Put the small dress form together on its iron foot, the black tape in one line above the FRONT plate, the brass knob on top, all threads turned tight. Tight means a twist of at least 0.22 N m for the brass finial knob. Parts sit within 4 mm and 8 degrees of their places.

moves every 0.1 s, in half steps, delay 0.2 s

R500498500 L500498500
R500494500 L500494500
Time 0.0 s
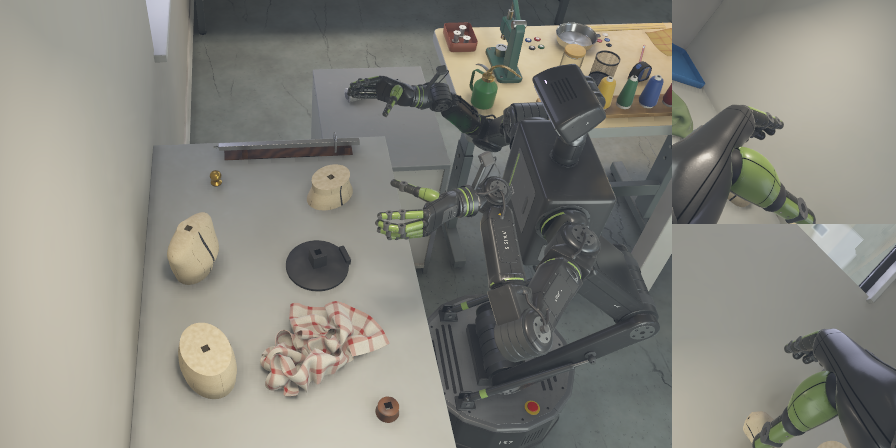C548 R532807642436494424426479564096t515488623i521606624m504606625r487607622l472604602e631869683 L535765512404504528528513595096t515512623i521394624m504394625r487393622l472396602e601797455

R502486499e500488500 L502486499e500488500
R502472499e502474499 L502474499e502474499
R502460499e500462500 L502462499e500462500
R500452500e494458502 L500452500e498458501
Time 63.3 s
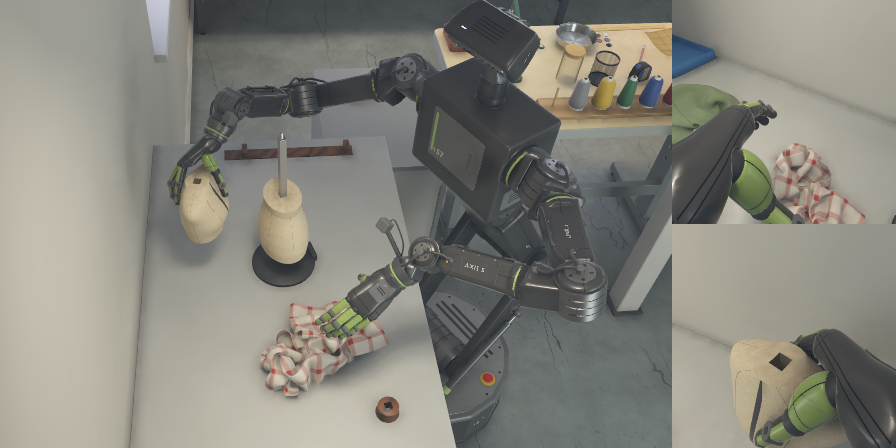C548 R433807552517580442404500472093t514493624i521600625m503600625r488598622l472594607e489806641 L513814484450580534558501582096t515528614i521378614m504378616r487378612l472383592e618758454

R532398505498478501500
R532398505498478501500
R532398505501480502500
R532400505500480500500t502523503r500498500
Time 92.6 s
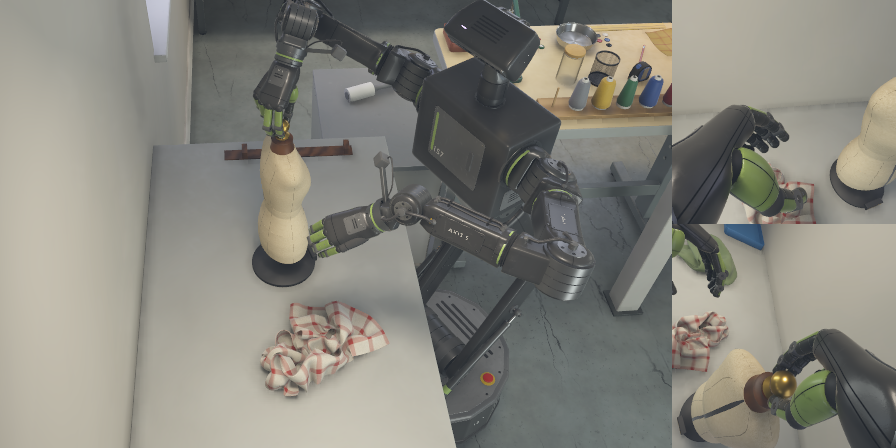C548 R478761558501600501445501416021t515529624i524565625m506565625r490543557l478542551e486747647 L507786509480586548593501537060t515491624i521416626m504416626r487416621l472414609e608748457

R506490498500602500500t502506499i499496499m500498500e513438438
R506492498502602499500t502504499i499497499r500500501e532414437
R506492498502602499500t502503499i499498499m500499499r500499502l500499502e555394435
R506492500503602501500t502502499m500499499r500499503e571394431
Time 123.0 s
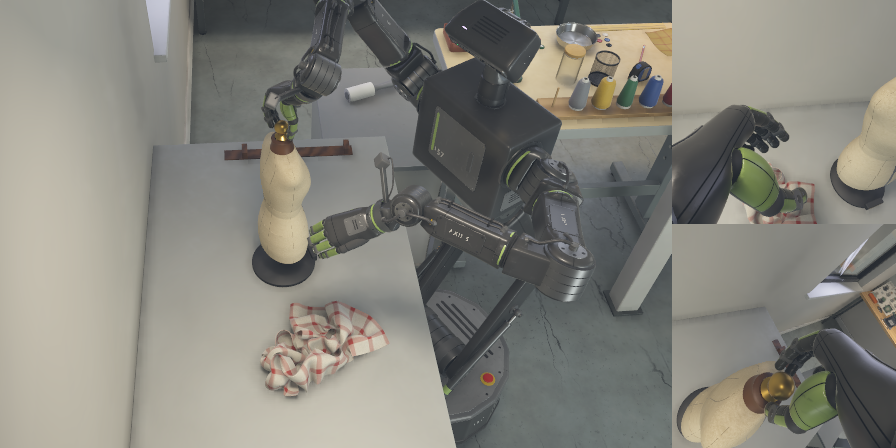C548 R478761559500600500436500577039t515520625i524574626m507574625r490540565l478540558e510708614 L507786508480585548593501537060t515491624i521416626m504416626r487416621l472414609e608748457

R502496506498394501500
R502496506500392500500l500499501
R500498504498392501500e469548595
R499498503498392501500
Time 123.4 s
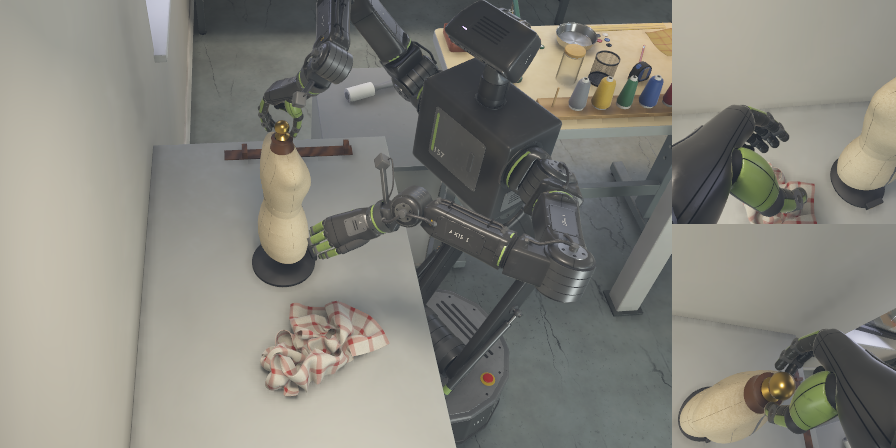C548 R478761558500600500406500534039t515520625i524574626m507574625r490540566l479540559e507710627 L507786508480585548593501537060t515491624i521416626m504416626r487416621l472414609e608747457

R501496502498392501500
R503498501498390501500e469574567
R503498501500392500500
R503496501498396501500t500504500i499496500m500497500
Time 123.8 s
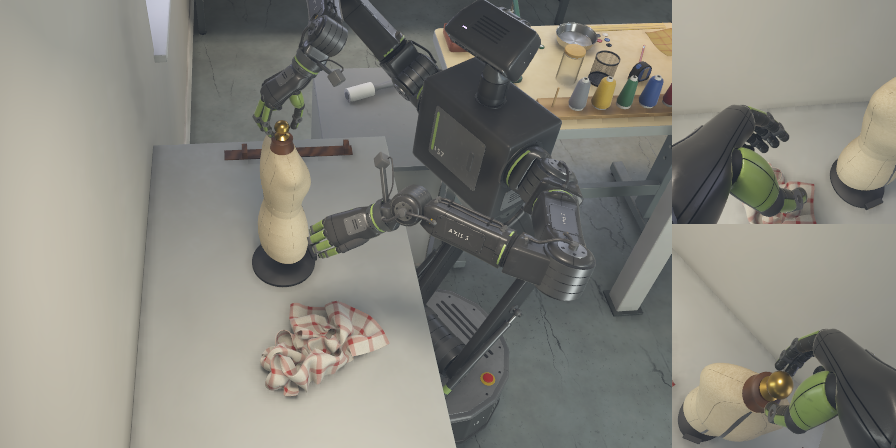C548 R478760558500600500411500454039t515520625i524574626m507574625r490540566l478539560e500723646 L507786508480585548593501537060t515491624i521416626m504416626r487416621l472414609e608748457

R500498500498396501500t500506500i499494500m500495500
R500498500498394501500
R502498499500394500500t500505500i500494500m500495500
R502498499500396500500t500504500m500495500e470516447
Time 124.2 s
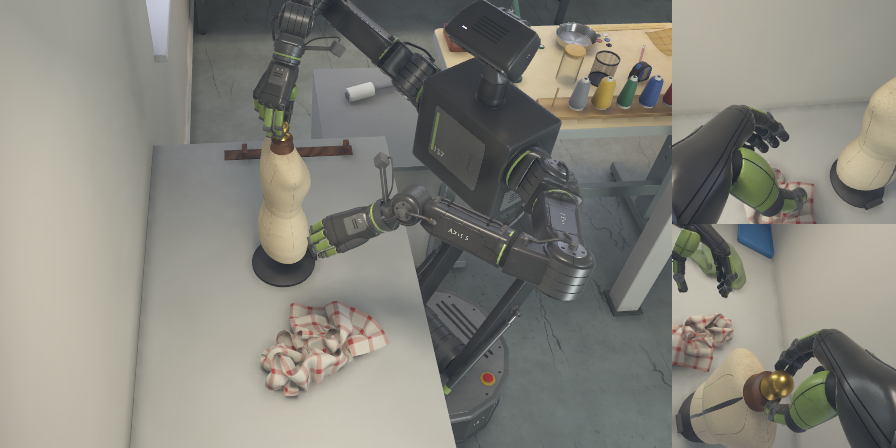C548 R478760559500600500471500404033t515523625i524571626m507572625r490540566l478539560e494736653 L507786508480586548593501537060t515491624i521416626m504416626r487416621l472414609e608748457

R504498499500454500500t500505499i500497499m500499500
R504498500500540500500t501511497i499495498m500497498r500500497l501501498
R506498504500592500500t501513496i499494498m500497498
R506496504500604500500t502510497r500500497l501501497e530472536
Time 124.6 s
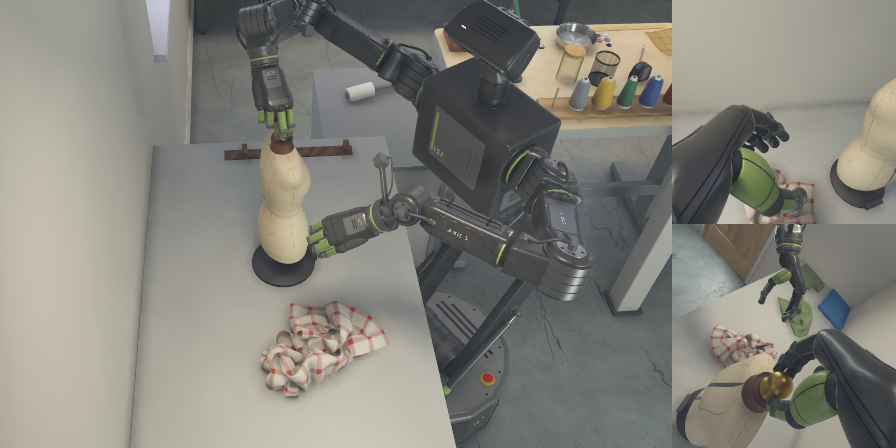C548 R478761558500600500532500405026t515526625i524567626m507567625r490540566l478539560e488740646 L507786508480586548593501537060t515491624i521416626m504416626r487416621l472414609e608747457

R505496502500606500500t503512496i499492498m499495498r500500497l501500497
R504496499500606500500t503514496i499491498m499494498r500500497
R502498495500606500500t504514496r500500497l500500498e529436474
R503498497500606500500t504515496i498490497m500494498r500500497l500500498
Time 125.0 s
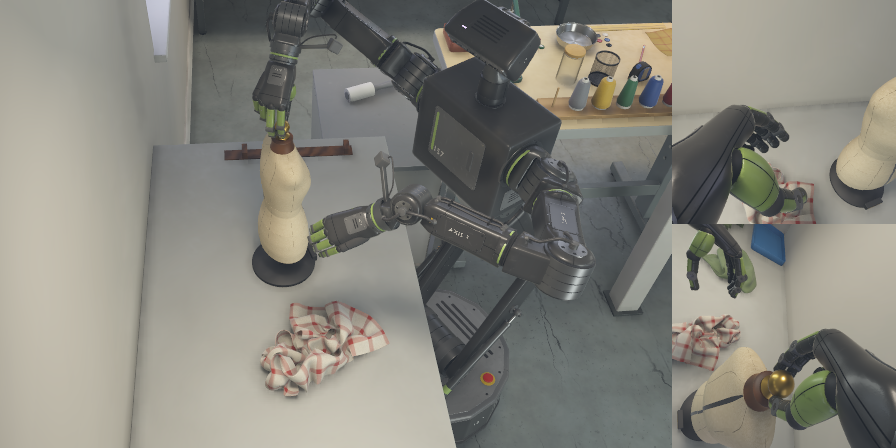C548 R478761559500600501461501408024t514529624i524568625m506567624r490540563l479540556e494735653 L507786509480586548593501537060t515491624i521416626m504416626r487416621l472414609e608747457

R504496500502606499500l500500498
R504498500502606499500r500501497l500501498e531430421
R502498499502606499500
R503498501502606499500e533446403
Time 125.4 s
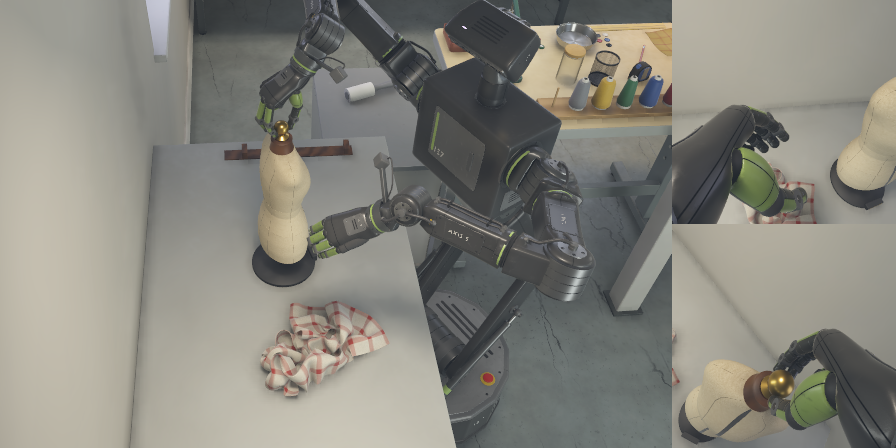C548 R478761559501600500407501464023t514529624i524567625m506566624r490540559l479540554e500722645 L507786508480585548593501537060t515491624i521416626m504416626r487416621l472414609e608748457

R502498499502606499500t503516496m500495499r499501499l500501499
R503498501502604499500t503514496i499491498m500496499
R503498501502582499500t501507498i499496499m500498499r500500499
R503498501500552500500t500499500i500501500m500501500r501499500l500499501
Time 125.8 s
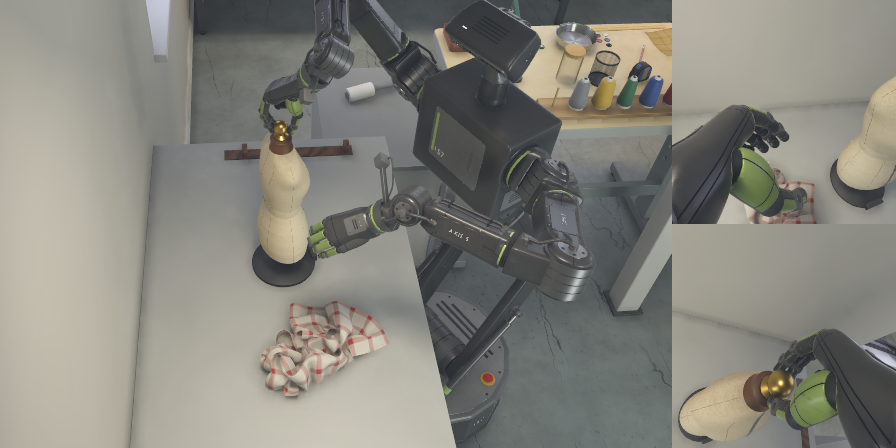C548 R478761559500600500409500541023t514528624i524567625m506565624r490541557l478541552e507710625 L507786508480586548593501537060t515491624i521416626m504416626r487416621l472414609e608748457

R501498504500494500500t500497500i500503500m500503500e503498501
R502498506500432500500t501496500i500505500m500504500e494502553
R502498506500398500500t501493500i500506500m500507500r500500503l500500502
R500498506500392500500i500503500r500499504l500500503
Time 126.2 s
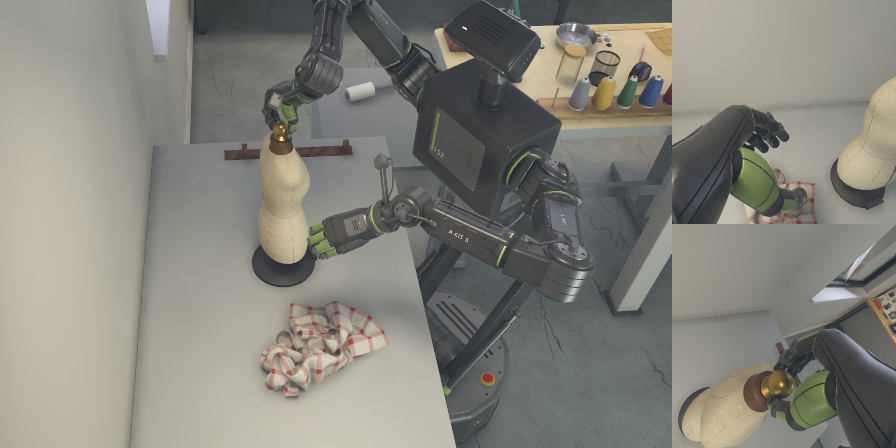C548 R478761558500600500429500570027t514527624i524569625m506567624r491541557l478540552e508709616 L507787508480585548593501537060t515491624i521416626m504416626r487416621l472414609e608748457

R499498503498392501500l500500503e469546596
R500498500498390501500r499500505l500500503
R503498501500392500500e469566584
R501498502500392500500m500500501
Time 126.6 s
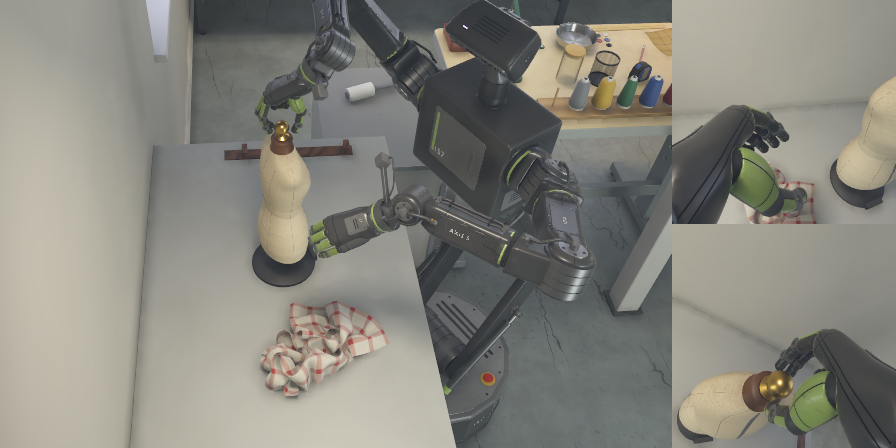C548 R478761559500600500401500488039t515520624i524574625m506574625r491540561l478540556e501719641 L507786508480585548593501537060t515491624i521416626m504416626r487416621l472414609e608748457

R503496501498394501500r500500502l501500501
R501496502498394501500r500500502l501500501e474564533
R501498502497396499500
R502498499499396498500l500499501
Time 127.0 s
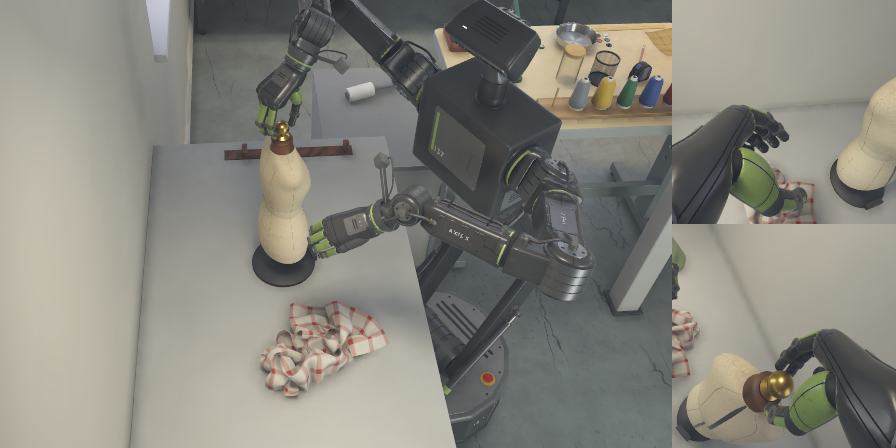C548 R478761558500600501433500425039t515520624i524573625m506574625r490540564l478540557e496730651 L507786508480585548593501537060t515491624i521416626m504416626r487416621l472414609e608748457

R502498499498422501500e480522482
R504498499498462501500
R504496500500490500500l501500501
Rl501500501
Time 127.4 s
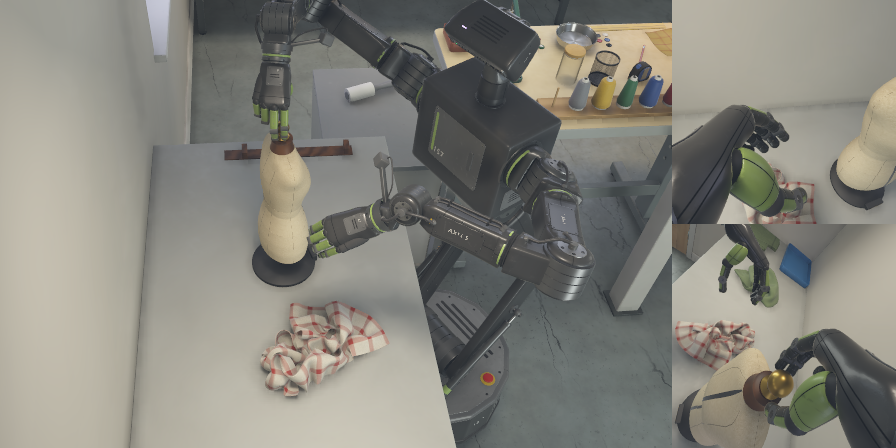C548 R478761559500600500499500400039t515520624i524573625m506574625r490540566l478540559e491739651 L507786508480586548593501537060t515491624i521416626m504416626r487416621l472414609e608748457

hold
R502498499500502500500t500511500i500489500m500488500
R501498497500504500500
R503498497500504500500t500511500i500489500m500489499
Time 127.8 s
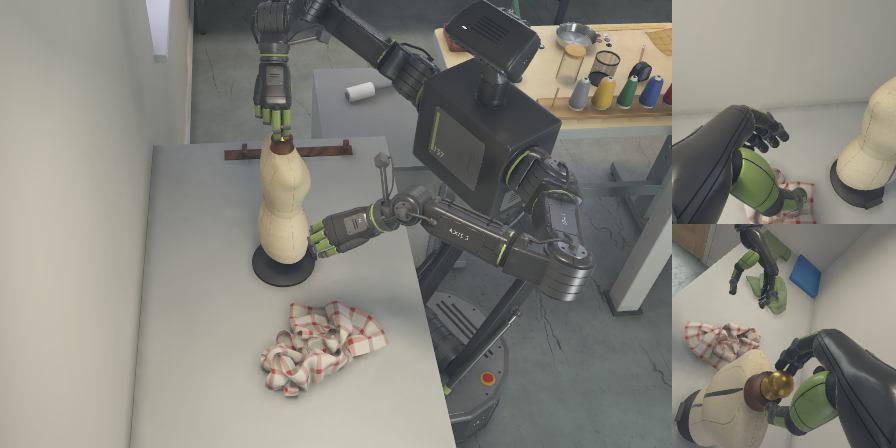C548 R478760559500600500503500400039t515520624i524573625m506574625r490540566l479539559e491739651 L507786508480586548593501537060t515491624i521416626m504416626r487416621l472414609e608748457

R504498499500504500500t501500500i499499500m500499499
R504498500500504500500t501512497i498494498m500495497r500500498l500500499
R503498501500506500500t503525492i498489496m500489495r500500497l500500497
R503498501500528500500t504533487i498484494m500485493
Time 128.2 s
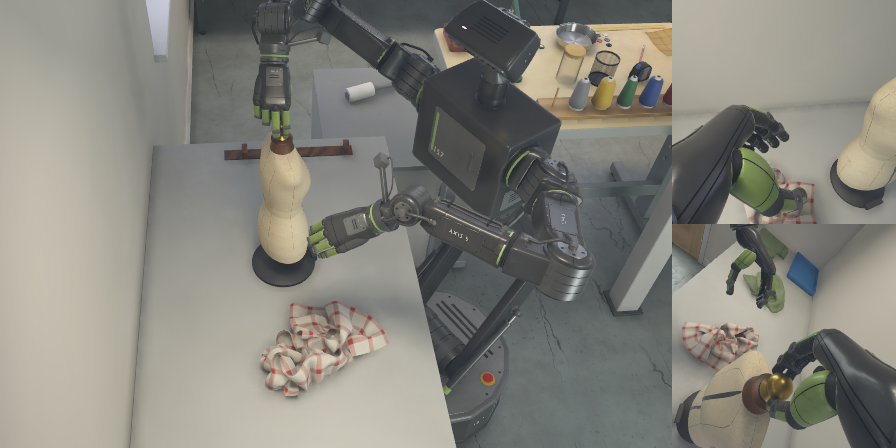C548 R478760558500600500500500400026t515525625i525566626m506565626r490540566l479539559e491739651 L507786508480586548593501537060t515491624i521416626m504416626r487416621l472414609e608748457

R503496501500568500500r500500497
R505496502500596500500t504532487i497483494m499484493r500500497l501501498e527458509
R505496502500604500500t504531488l501501498
R504496500500582500500r500500497l501501498
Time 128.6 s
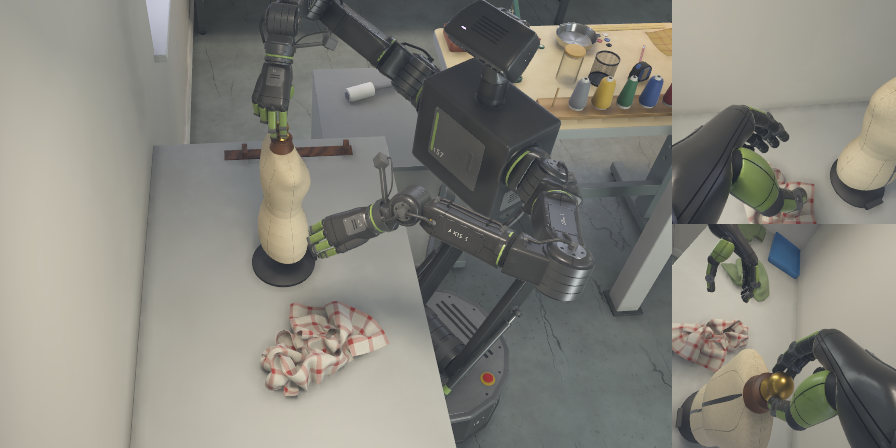C548 R478761558500600500474500403022t514528624i525565625m507565625r490540563l479540557e493737652 L507786508480586548593501537060t515491624i521416626m504416626r487416621l472414609e608748457

R502496499500540500500t505531488l500500498
Rr500501497l500500498
hold
Rm500484494r500501498l500501498
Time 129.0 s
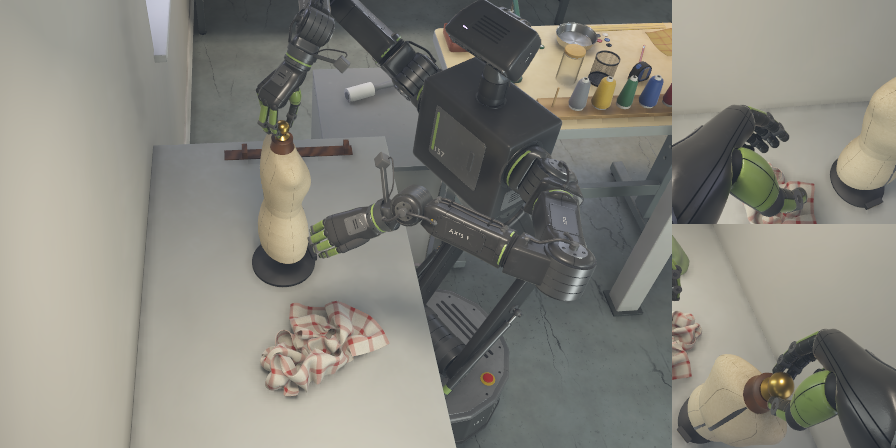C548 R478761558500600500427500432022t514528624i524565625m506564625r490540560l479541554e497729651 L507786508480585548593501537060t515491624i521416626m504416626r487416621l472414609e608747457

R504496500
hold
Rr500501499l500501499
hold
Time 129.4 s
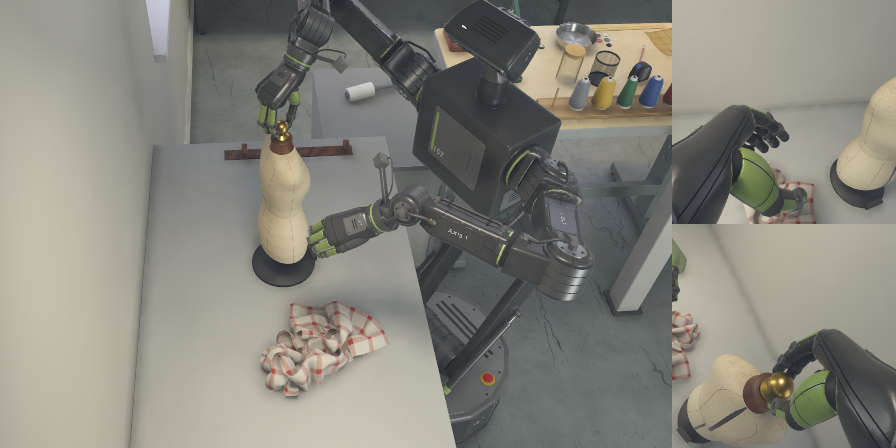C548 R478761558500600500427500432022t515528624i524565625m506564625r490541558l478541552e497728651 L507786508480586548593501537060t515491624i521416626m504416626r487416621l472414609e608747457

R503496501500524500500
R503498503500560500500r499501499e520456467
R504498500502580499500
R506498500502586499500
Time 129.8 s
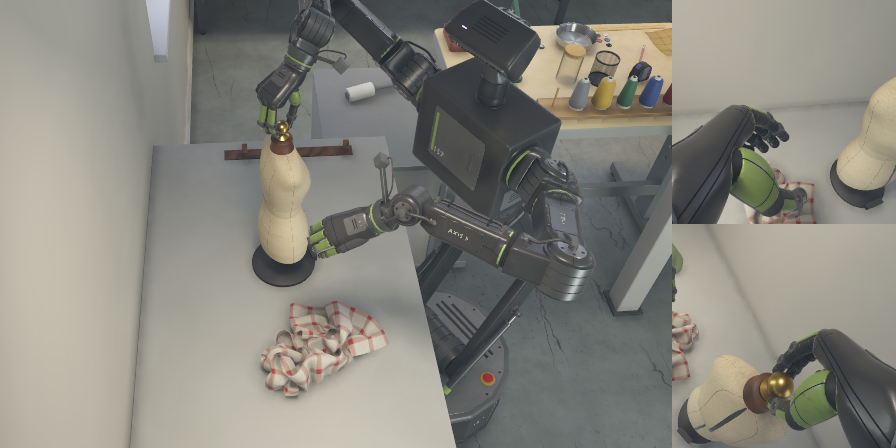C548 R478761558500600500422500437022t515527624i525565625m506564625r490542557l478542551e498727650 L507786508480586548593501537060t515491624i521416626m504416626r487416621l472414609e608747457

R504498499500564500500
R502498499500530500500
hold
hold
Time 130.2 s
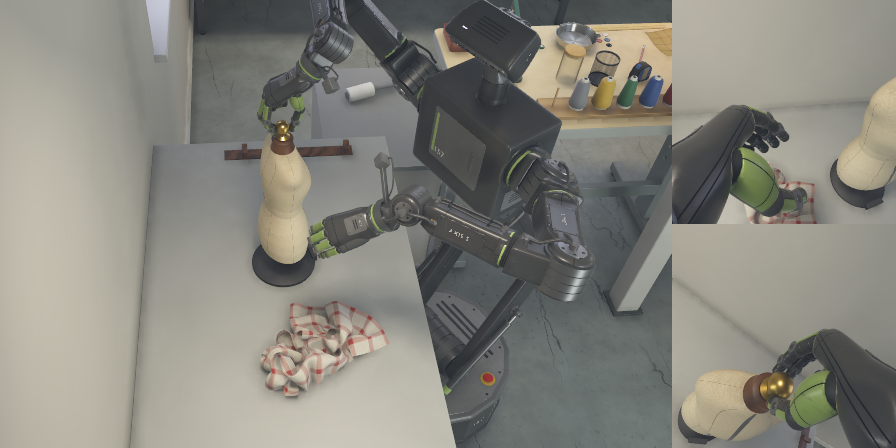C548 R478760558500600500400500491022t515527624i525565625m506564625r490542556l478542551e503716638 L507786508480585548593501537060t515491624i521416626m504416626r487416621l472414609e608748457

R501498504
hold
hold
R503498501500538500500e515476467
